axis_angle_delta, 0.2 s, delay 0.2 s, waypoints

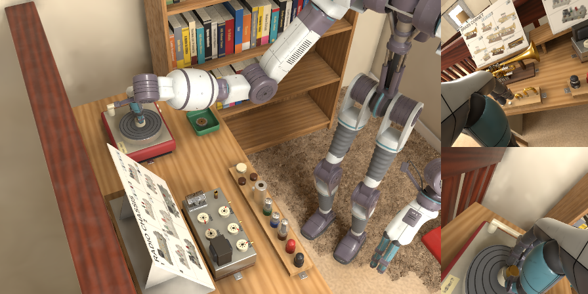R 643 -608 140, 0 -1 -100, -45 -89 1, 17, tips 21 37 153, 35 75 155, 9 75 155. L 556 356 212, 0 0 -100, -100 0 0, 119, tips 21 14 152, 30 -130 154, 6 -130 154. Base. Camera 1369 478 1404, -48 -45 -75, -68 73 0

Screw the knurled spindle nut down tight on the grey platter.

right position: 0.1 0.0 -0.1; rotation: 0.00 0.01 1.00 37.3; gripper: 3.8; thumb: 0.0 -0.8 0.0; index: 0.0 1.1 -0.1; middle: 0.0 1.4 -0.1
left position: 0.1 0.0 0.0; rotation: -0.73 0.68 -0.07 0.2; index: 0.0 0.0 0.0; middle: 0.0 0.0 0.0
base: 0.0 0.0 0.0
